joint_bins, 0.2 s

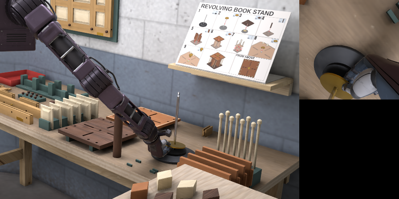R joints 38 35 -76 42 -31 13 -88, 584 -253 50, 89 44 -12, -11 -4 -99, 0, tips 11 33 104, 18 43 106, 5 43 105, -9 36 47, -18 35 43. Torso joints 788. Base. Camera -316 -1619 696, 49 83 -27, 87 -49 6

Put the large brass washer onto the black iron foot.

128 129 127 130 128 127 129 0 126 117 135 129 134 130 128 133 131 128 128 128 128 128 128 128 128 128 128
